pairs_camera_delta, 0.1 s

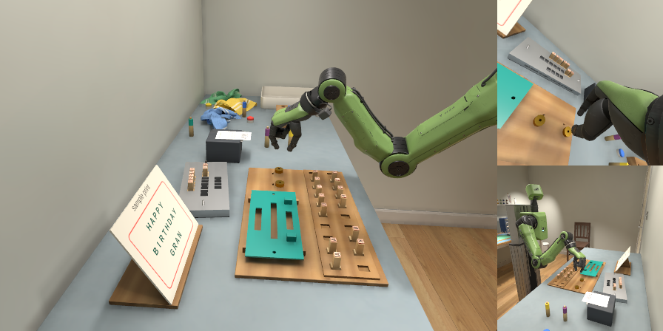R 98 -54 990, -1 78 62, -96 -18 22, 11, tips 14 29 124, 15 65 126, 6 44 74, -10 40 66. Base. Camera 482, 3 -91 -42

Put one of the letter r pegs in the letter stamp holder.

position x=+1 y=+0 z=+1 rotation rx=+0.0 ry=+0.0 rz=-0.1 grip=+1 thumb thumb_x=+0 thumb_y=+0 thumb_z=+0 index index_x=+0 index_y=+0 index_z=+0 middle middle_x=+0 middle_y=+0 middle_z=+0 ring ring_x=+0 ring_y=+0 ring_z=+0 | base forward=-1 left=+0 turn_left=+0.1
